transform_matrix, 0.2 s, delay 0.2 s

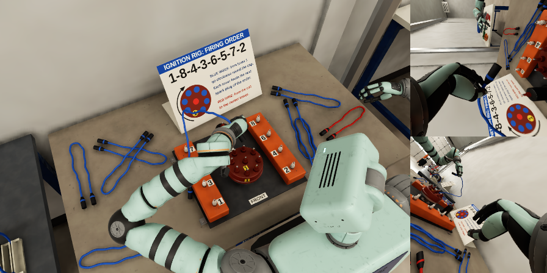R 411 -475 213, 37 58 -72, 35 63 69, 22, tips 13 22 105, 20 57 106, 5 57 105. L 457 50 326, 71 -15 -69, -5 96 -26, 3, tips 14 -33 103, 20 -50 105, 5 -48 105. Base. Camera 2 338 1052, 52 -23 -83, -44 -90 -3
right matrix: -0.861 0.346 0.373 0.411 0.508 0.633 0.584 -0.475 -0.034 0.692 -0.721 0.213; gripper: 0.022; thumb: 0.013 0.022 0.105; index: 0.020 0.057 0.106; middle: 0.005 0.057 0.105
left matrix: -0.699 -0.051 0.713 0.457 -0.219 0.965 -0.145 0.050 -0.681 -0.258 -0.686 0.326; gripper: 0.003; thumb: 0.014 -0.033 0.103; index: 0.020 -0.050 0.105; middle: 0.005 -0.048 0.105
base: 0.000 0.000 0.000

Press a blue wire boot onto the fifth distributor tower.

right index: 0.020 0.056 0.106
left matrix: -0.499 -0.084 0.863 0.466 -0.129 0.991 0.022 0.014 -0.857 -0.100 -0.505 0.298; gripper: 0.000; thumb: 0.015 -0.048 0.097; index: 0.018 -0.041 0.102; middle: 0.005 -0.041 0.102
